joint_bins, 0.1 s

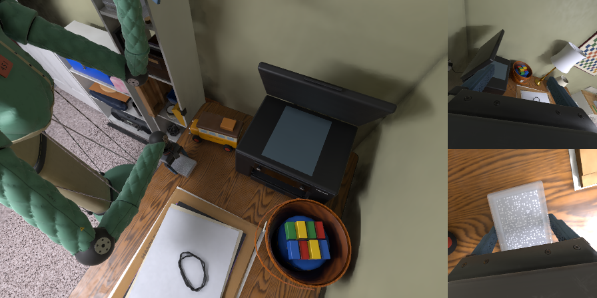R joints 23 42 -68 110 -164 87 110, 556 -219 18, 26 -27 -93, -71 -71 0, 99. L joints 46 -11 -14 123 -143 98 11, 716 -96 781, 54 -78 -32, -74 -62 25, 110. Torso joints 945. Camera 668 -797 1121, 11 47 -88, 96 -29 -4

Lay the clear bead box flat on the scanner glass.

131 129 127 131 130 130 129 207 128 128 128 128 128 128 128 255 128
